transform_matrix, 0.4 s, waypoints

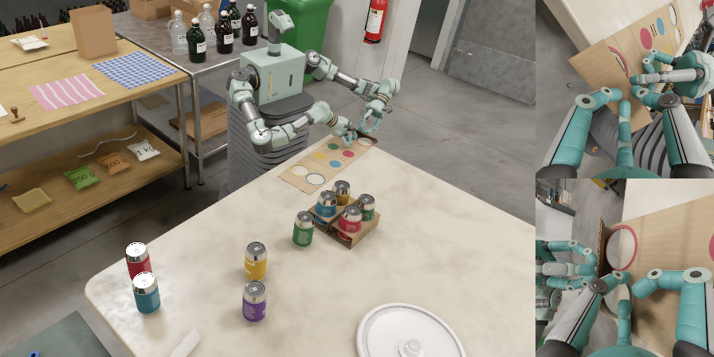R 509 111 934, 30 70 -65, -24 -60 -76, 11, tips 0 2 146, 16 10 108, -17 9 109. L 502 174 956, 17 -75 -64, 14 -62 77, 14, tips 0 19 149, 11 -7 146, -11 -6 146. Base. Camera 1588 -1230 2012, -61 48 -63, 59 81 5
right matrix: 0.923 -0.240 0.300 0.509 -0.384 -0.602 0.700 0.111 0.012 -0.761 -0.649 0.934; gripper: 0.011; thumb: 0.000 0.002 0.146; index: 0.016 0.010 0.108; middle: -0.017 0.009 0.109
left matrix: 0.976 0.139 0.169 0.502 0.219 -0.622 -0.752 0.174 0.001 0.770 -0.638 0.956; gripper: 0.014; thumb: 0.000 0.019 0.149; index: 0.011 -0.007 0.146; middle: -0.011 -0.006 0.146
base: 0.000 0.000 0.000

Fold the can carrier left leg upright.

right matrix: 0.922 -0.261 0.285 0.506 -0.387 -0.621 0.682 0.110 -0.001 -0.739 -0.674 0.919; gripper: 0.023; thumb: 0.000 0.020 0.133; index: 0.017 0.010 0.109
left matrix: 0.976 0.147 0.162 0.506 0.219 -0.661 -0.718 0.161 0.002 0.736 -0.677 0.938; gripper: 0.011; thumb: 0.000 0.014 0.147; index: 0.012 -0.007 0.147; middle: -0.011 -0.006 0.147
